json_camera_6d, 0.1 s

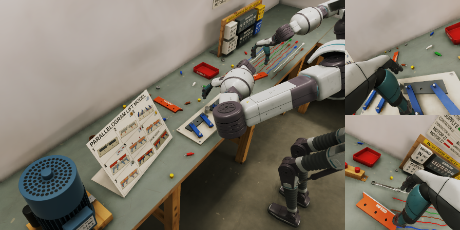R 583 -377 1864, -1 75 66, -56 -55 62, 85, tips 22 4 153, 34 106 154, 9 111 154. L 257 -100 1594, -2 75 67, 96 20 -19, 119, tips 21 13 152, 34 -128 154, 9 -130 155. Base. Camera 1085, 0 -74 -67
{"right": {"position": [0.583, -0.377, 1.864], "rotation": [-0.829, 0.368, -0.422, -0.560, -0.553, 0.618], "gripper": 0.085, "thumb": [0.022, 0.004, 0.153], "index": [0.034, 0.106, 0.154], "middle": [0.009, 0.111, 0.154]}, "left": {"position": [0.257, -0.100, 1.594], "rotation": [0.277, -0.636, 0.720, 0.961, 0.198, -0.195], "gripper": 0.119, "thumb": [0.021, 0.013, 0.152], "index": [0.034, -0.128, 0.154], "middle": [0.009, -0.130, 0.155]}, "base": [0.000, 0.000, 0.000]}

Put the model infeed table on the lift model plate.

{"right": {"position": [0.572, -0.340, 1.860], "rotation": [-0.858, 0.337, -0.389, -0.514, -0.571, 0.639], "gripper": 0.071, "thumb": [0.022, 0.010, 0.153], "index": [0.034, 0.103, 0.154], "middle": [0.009, 0.105, 0.154]}, "left": {"position": [0.202, -0.122, 1.597], "rotation": [0.326, -0.625, 0.709, 0.945, 0.229, -0.233], "gripper": 0.119, "thumb": [0.022, 0.012, 0.152], "index": [0.034, -0.129, 0.154], "middle": [0.009, -0.130, 0.155]}, "base": [0.000, 0.000, 0.000]}
